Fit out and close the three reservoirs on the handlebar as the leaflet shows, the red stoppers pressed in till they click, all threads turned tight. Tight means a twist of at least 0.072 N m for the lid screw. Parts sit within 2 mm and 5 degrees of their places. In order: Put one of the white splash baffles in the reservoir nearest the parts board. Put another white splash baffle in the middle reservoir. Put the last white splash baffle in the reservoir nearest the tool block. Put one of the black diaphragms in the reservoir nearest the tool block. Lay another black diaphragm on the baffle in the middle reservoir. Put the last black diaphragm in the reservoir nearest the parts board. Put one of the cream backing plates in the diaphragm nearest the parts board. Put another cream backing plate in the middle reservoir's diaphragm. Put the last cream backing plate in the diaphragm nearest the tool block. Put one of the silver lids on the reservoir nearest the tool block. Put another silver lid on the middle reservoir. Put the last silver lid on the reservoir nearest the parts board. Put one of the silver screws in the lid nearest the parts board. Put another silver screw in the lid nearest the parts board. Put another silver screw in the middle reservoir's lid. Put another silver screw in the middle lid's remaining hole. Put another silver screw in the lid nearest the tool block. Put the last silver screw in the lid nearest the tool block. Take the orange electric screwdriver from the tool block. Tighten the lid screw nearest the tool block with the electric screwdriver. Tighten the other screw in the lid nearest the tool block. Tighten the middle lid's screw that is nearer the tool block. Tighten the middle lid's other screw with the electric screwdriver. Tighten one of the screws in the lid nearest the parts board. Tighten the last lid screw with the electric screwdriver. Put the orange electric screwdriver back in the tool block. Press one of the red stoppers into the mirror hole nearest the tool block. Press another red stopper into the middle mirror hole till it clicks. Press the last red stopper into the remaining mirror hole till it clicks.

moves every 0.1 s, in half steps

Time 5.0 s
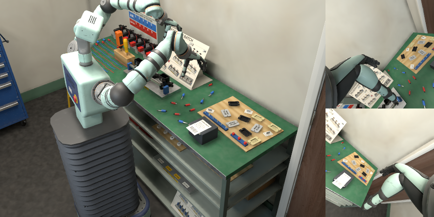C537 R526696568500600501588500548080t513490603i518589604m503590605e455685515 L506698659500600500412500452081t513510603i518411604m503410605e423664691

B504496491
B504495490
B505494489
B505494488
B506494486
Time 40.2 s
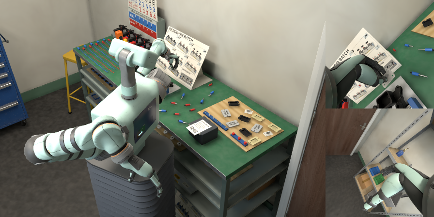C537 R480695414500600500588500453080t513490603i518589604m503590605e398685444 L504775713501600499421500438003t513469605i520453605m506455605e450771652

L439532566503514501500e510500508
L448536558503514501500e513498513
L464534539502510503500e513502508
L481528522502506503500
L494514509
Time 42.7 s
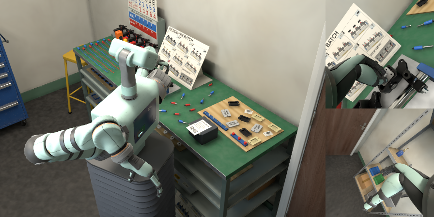C537 R480695414500600500588500452080t513490603i518589604m503590605e398685444 L491795726498600499415498447004t513471605i520454605m505455605e454776651

L502508499
L503506501m500501500
hold
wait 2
Lt500497499
Lt500498499i500499500m500498500
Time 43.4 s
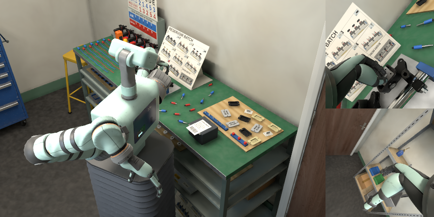C537 R480695414500600500588500452080t513490603i518589604m503590605e398685444 L491795726498600499415498447005t513472605i520454605m505455605e455777651

Li500498500m500496500
Li500497500
Lm500495501
Li500498501m500495502
Lm500495502
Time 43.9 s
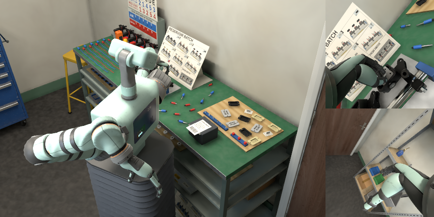C537 R480695413501600500588500452080t513490603i518589604m503590605e398685444 L491795726498600499415498447006t513471604i520452605m505454604e455777651

Lt500499500i500498501m500494502
Lm500494503
Lm500493503
Lt500499500i500497501
L505500504m500493503
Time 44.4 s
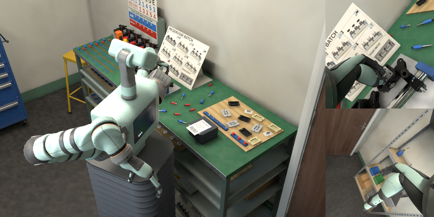C537 R480695413501600500588500452080t513490603i518589604m503590605e398685444 L490795726498600499415498447006t513470605i520452605m505453604e455777651

L505492504m501492503
L505484504
L504476502
L503472501i500501500
L501470497m500503499
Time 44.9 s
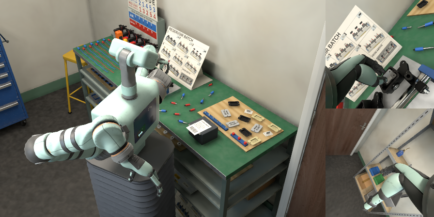C537 R481695414500600500588500452080t513490603i518589604m503590605e398685444 L491791726498600499415498447010t513470605i520449606m506445607e454774652

L501476497t500501500m499505498
L502486499
hold
L502498499m500501500
hold
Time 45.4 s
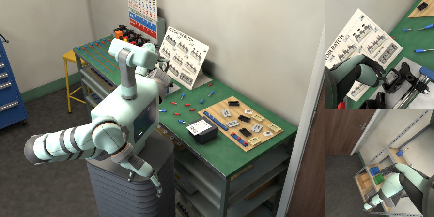C537 R480695414500600500588500452080t513490603i518589604m503590605e398685444 L491788726498600499415498447008t513471605i520450606m505450605e453773653

hold
hold
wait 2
L505506504501494497500t500505500i500495500m500495500
L509516506501490497500t500506500i500494500m500494500
L508518504502492499500e517518493
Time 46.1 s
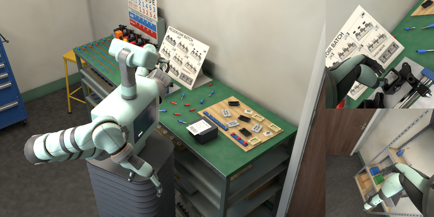C537 R480695414500600500588500452080t513490603i518589604m503590605e398685444 L492791727500600499418499443017t512475605i520446606m505446605e454774652

L507516503502494499500
L504512502502496499500
L502510499
L502506499
L502504499
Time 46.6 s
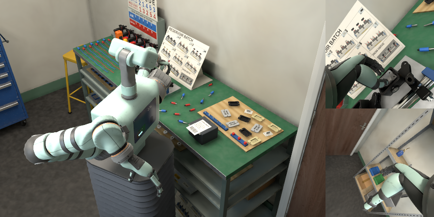C537 R480695414500600500588500453080t513490603i518589604m503590605e398685444 L492794727501600500419500441020t512477605i520444606m505445605e456777651

hold
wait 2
L499496498
L498496497
L497496495
L495496493
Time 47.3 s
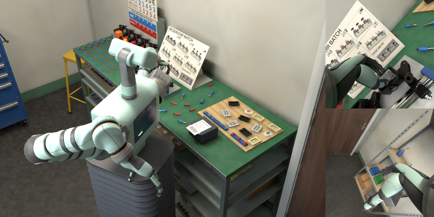C537 R481695414500600500588500452080t513490603i518589604m503590605e398685444 L492794727500600500419500441020t512477605i520444606m505444606e456777650

L495496493
L494496495i500501499m500502499
L493496493
L492496491m500505498
L492496491
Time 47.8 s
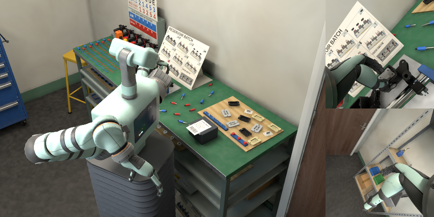C537 R481695414500600500588500452080t513490603i518589604m503590605e398685444 L490794726501600500419500441023t512477605i520444605m505439607e454777649

L493496493m500510497
L495498493m500513496
Lm500515495
Lm500516495
Lm500518494
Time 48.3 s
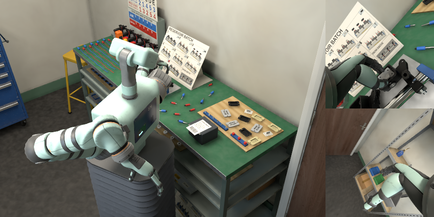C537 R481695414500600500588500452080t513490603i518589604m503590605e398685444 L490794726501600500419501441024t512477605i520444605m505436607e454777649

Lm500519493
Lm500520492
Lm499522492
Lm499523491
Lm499523490
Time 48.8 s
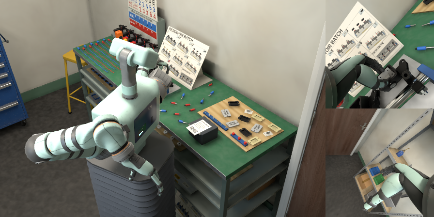C537 R481695415500600500588500452080t513490603i518589604m503590605e398685444 L490794726501600500419501441024t512477605i520445605m505437607e454777649

Lm499524490
Lm499525489
Li500499500m499518493
Lt500499500m499508497
Lm499505498
hold
Li500501500m500507498
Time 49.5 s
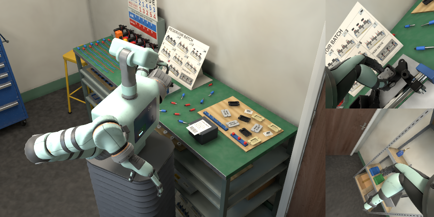C537 R481695414500600500588500453080t513490603i518589604m503590605e398685444 L489794725501600500419501441025t513476605i520443605m505434607e453778648

Li500501500m500508498
hold
hold
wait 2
L502496499
L504496502
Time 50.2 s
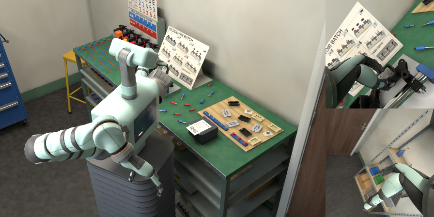C537 R481695414500600500588500452080t513490603i518589604m503590605e398685444 L490794725501600500419500441024t513476605i520444605m505435607e454777649

L507494503
L507492503
L507490503
L507488503t500501500m500503500
L504488502
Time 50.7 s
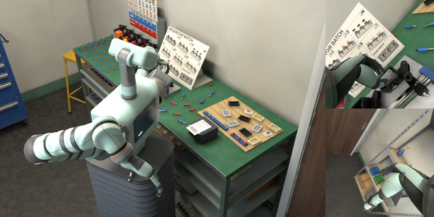C537 R480695414500600500588500453080t513490603i518589604m503590605e398685444 L491792726500600500419500441020t513476605i520444605m505442605e454776650

L503490501
hold
hold
hold
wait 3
L512498506500496500500
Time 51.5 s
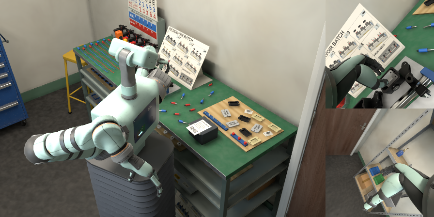C537 R480695414500600500588500452080t513490603i518589604m503590605e398685444 L491791726500600500419500441020t512477605i520444605m505444605e454776651

L519500514500494500500
L523502516500494500500e522504511
L521504512501494502500e523506509
L513510508501496502500
L504514502
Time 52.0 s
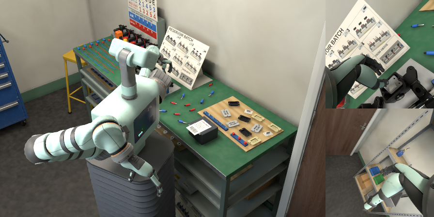C537 R481695414500600500588500452080t513490603i518589604m503590605e398685444 L496793730500600500422500437020t512477605i520444605m505444605e458776653

L502512499
L502508499
L502504499
L502504499
L502504499
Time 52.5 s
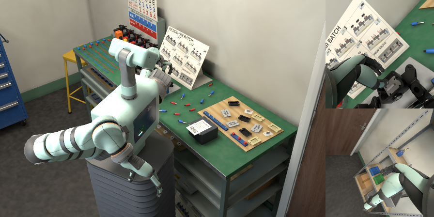C537 R480695414500600500588500452080t513490603i518589604m503590605e398685444 L496796730500600500422500437020t512477605i520444605m505444605e459778652

L502502499
L502502499
L502504499
L502504499
L500502500
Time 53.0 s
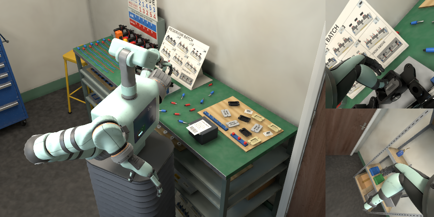C537 R481695414500600500588500452080t513490603i518589604m503590605e398685444 L496798730500600500422500437020t512477605i520444605m505444605e459778652

L500500500
L502498499
hold
hold
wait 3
L501488497
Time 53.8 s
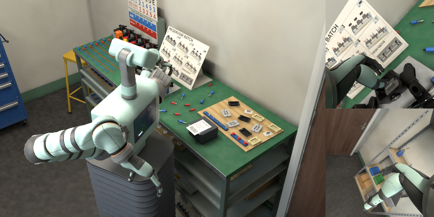C537 R481695414500600500588500452080t513490603i518589604m503590605e398685444 L496798730500600500422500437020t512477605i520444605m505444605e459778651

L499478498
L498470497
L498466497
L497466495
L497468495e495490506
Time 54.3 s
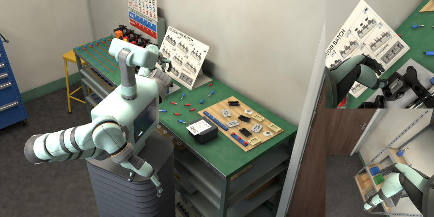C537 R481695414500600500588500452080t513490603i518589604m503590605e398685444 L495791729500600500422500437020t512477605i520444605m505444605e457775653

hold
L502492499
hold
hold
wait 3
L513482494500506500500t500499500
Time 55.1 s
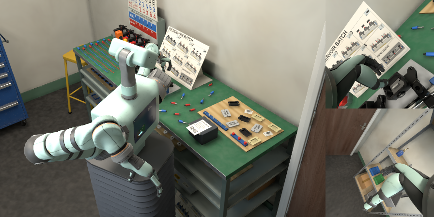C537 R480695414500600500588500452080t513490603i518589604m503590605e398685444 L495789729500600500422500438020t512477605i520444605m505444605e456775653

L526464485500512500500
L551462472500520500500t500498500i500501500m500502500
L574468459500526500500i500501500m500501500e515494514
L586474453499528498500e523500513
L593482448499530498500e525500512
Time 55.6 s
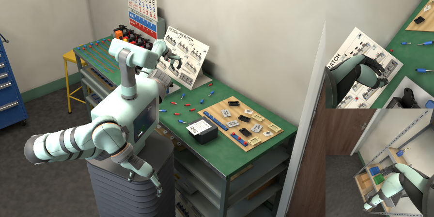C537 R480695414500600500588500452080t513490603i518589604m503590605e398685444 L512780719500600500410500456017t513475605i520445605m505446605e459772656

L594488445500530500500t500499500m500501500e530502511
L592494444500530500500i500501500e534504511
L593496441497530499500t500499500i501500500e538504513
L591496442497530499500t500499500i500501500e541504513
L590498440499530498500t500501500i500501500e544504511
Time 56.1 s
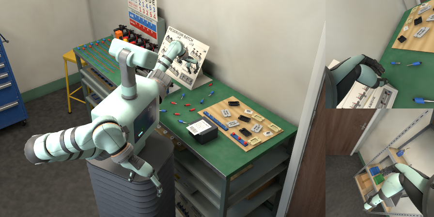C537 R481695414500600500588500452080t513490603i518589604m503590605e398685444 L537780704499600500401499483015t513474605i520446605m505446605e468773660

L587498440499530498500t500501500e547504509
L588498437499532498500e552504508
L585502437499530498500e553504507
L584502435499530498500e556504503
L583502433499530498500e559504501
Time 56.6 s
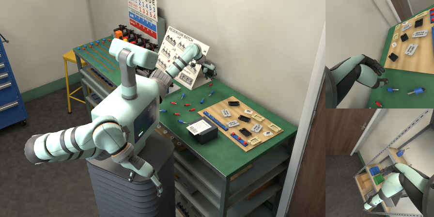C537 R481695414500600500588500452080t513490603i518589604m503590605e398685444 L561780687500600500401500512016t513475605i520447605m505446605e482774662

L580504433500530500500e559504498
L578506430500530500500e561504494
L577506428499530498500e562504491
L575508426499528498500e563504489
L573508426501528497500e565504485
